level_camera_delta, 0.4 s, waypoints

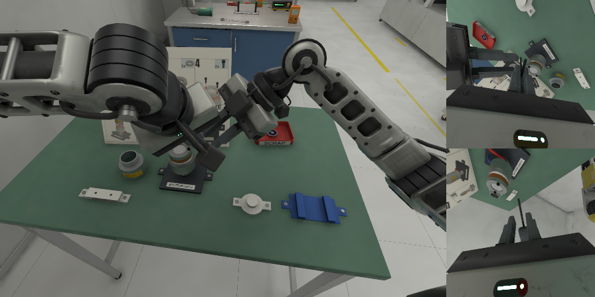R -25 285 293, -72 69 -13, 48 35 -80, 22. L -49 268 271, 16 87 47, -86 35 -36, 3. Base. Head -12 47. Camera 500, 0 73 68, 100 0 0

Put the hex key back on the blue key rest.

R487512497500500500500 L500500500500500500497 B500500500
